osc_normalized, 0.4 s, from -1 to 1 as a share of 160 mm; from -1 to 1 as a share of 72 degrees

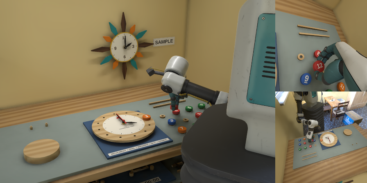R 373 -452 85, 0 0 -100, 25 -97 0, 27, tips 15 26 124, 23 68 125, 6 69 124, -10 41 58, -22 41 53. Base. Camera -30 601 590, 45 -82 -37, -88 -48 0

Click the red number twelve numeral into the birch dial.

[0.523, 0.260, 0.003, 0.000, 0.000, 0.000, 0.75, 0.000, 0.000, 0.000, 0.000, 0.000, 0.000, 0.000, 0.000, 0.000, 0.000, 0.004, -0.008, -0.002, 0.005, -0.011, 0.000, 0.000, 0.000]
